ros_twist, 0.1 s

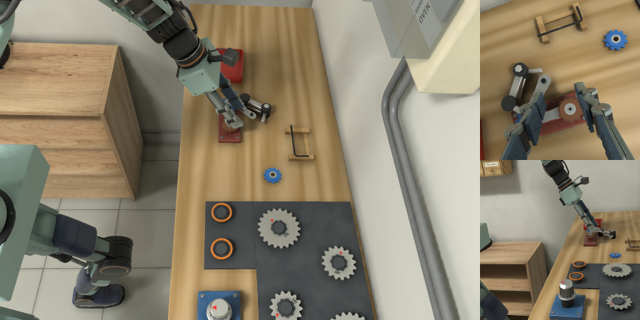R 479 318 84, 50 -1 -87, -5 -100 -1, 44. Base. Camera 440 -264 769, 6 55 -84, 100 -2 6

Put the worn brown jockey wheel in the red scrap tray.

twist: {linear: {x: -0.082, y: -0.024, z: -0.001}, angular: {x: -0.05, y: -0.80, z: 0.15}}
gripper: {position: 0.052}
cmd_vel: {linear: {x: 0.000, y: 0.000}, angular: {z: 0.00}}
